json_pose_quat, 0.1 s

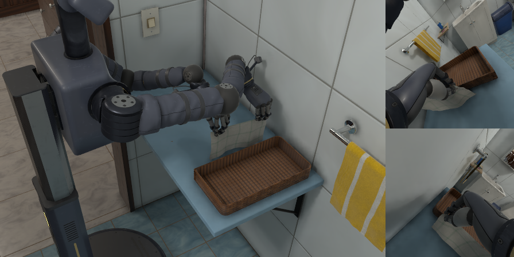R 666 -128 142, 14 -9 -99, 18 -98 12, 0, tips 14 38 126, 21 52 126, 4 52 126, -12 47 121, -27 49 109. L 458 -116 143, 5 -22 -98, -13 97 -22, 0, tips 14 -37 125, 21 -51 126, 4 -51 126, -13 -48 122, -28 -49 109. Base. Camera -235 -1061 1152, 40 65 -65, 85 -53 0
{"right": {"position": [0.666, -0.128, 0.142], "rotation": [0.053, 0.992, 0.092, 0.066], "gripper": 0.000, "thumb": [0.014, 0.038, 0.126], "index": [0.021, 0.052, 0.126], "middle": [0.004, 0.052, 0.126], "ring": [-0.012, 0.047, 0.121], "little": [-0.027, 0.049, 0.109]}, "left": {"position": [0.458, -0.116, 0.143], "rotation": [0.018, -0.068, 0.991, -0.110], "gripper": 0.000, "thumb": [0.014, -0.037, 0.125], "index": [0.021, -0.051, 0.126], "middle": [0.004, -0.051, 0.126], "ring": [-0.013, -0.048, 0.122], "little": [-0.028, -0.049, 0.109]}, "base": [0.000, 0.000, 0.000]}

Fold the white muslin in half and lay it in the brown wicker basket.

{"right": {"position": [0.672, -0.170, 0.123], "rotation": [0.061, 0.990, 0.101, 0.079], "thumb": [0.016, 0.049, 0.123], "index": [0.021, 0.046, 0.124], "middle": [0.004, 0.049, 0.124], "little": [-0.027, 0.050, 0.109]}, "left": {"position": [0.464, -0.159, 0.124], "rotation": [0.025, -0.073, 0.988, -0.130], "thumb": [0.016, -0.048, 0.122], "index": [0.020, -0.043, 0.123], "middle": [0.004, -0.049, 0.124], "little": [-0.027, -0.049, 0.109]}}
